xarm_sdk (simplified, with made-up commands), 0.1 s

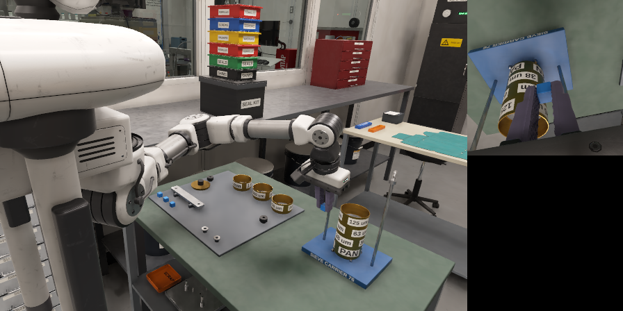R 714 -212 1022, 25 -1 -97, 9 100 1, 15. Base. Camera 8 -515 1440, 69 62 -37, 68 -73 4
arm.set_servo_cartesian([714.0, -212.5, 1022.2, 179.5, 14.5, 174.9])
arm.set_gripper_position(118)
base.move(0.0, 0.0, 0.0)

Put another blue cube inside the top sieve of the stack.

arm.set_servo_cartesian([736.3, -254.2, 1031.2, 179.9, 15.1, 175.5])
arm.set_gripper_position(95)
